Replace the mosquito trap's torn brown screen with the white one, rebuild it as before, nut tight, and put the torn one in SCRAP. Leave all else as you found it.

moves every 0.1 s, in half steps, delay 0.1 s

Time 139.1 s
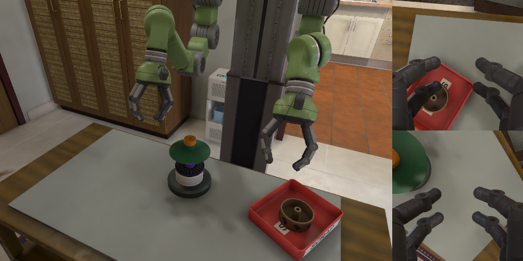C532 R467593416488593465413473459040t518472647i518528647m482528647r482472647e496582496 L549593367479582447407500536043t518530647i518471647m482470646r482529646e587579464

hold
hold
hold
hold
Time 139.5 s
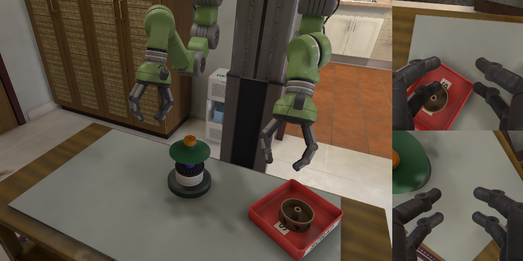C532 R467593415488593465413473459040t518472647i518528647m482528647r482472647e496581496 L549593367479582447407500536043t518530647i518471647m482470646r482529646e587579464

hold
hold
hold
hold
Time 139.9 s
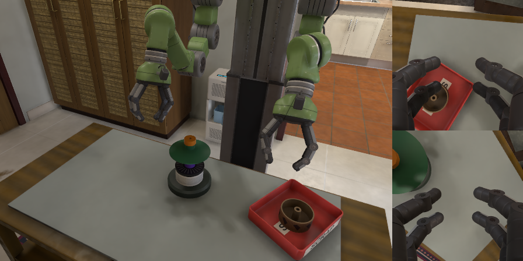C532 R467593415488593465413473459040t518472647i518528647m482528647r482472647e496581496 L549593367479582447407500536043t518530647i518471647m482470646r482529646e587579464

done
